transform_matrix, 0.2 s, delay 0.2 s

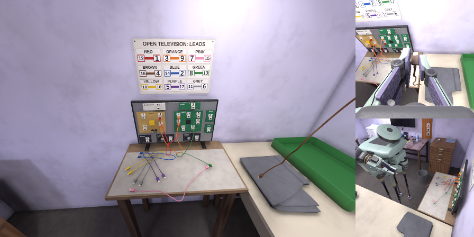R 474 -434 566, 86 19 -47, 14 -98 -14, 13. Base. Head -3 27. Camera 247 -5 566, 89 -5 -45, -5 -100 0
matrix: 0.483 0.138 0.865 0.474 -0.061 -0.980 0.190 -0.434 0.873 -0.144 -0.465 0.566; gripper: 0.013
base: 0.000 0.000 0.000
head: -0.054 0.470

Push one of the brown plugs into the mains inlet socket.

gripper: 0.000
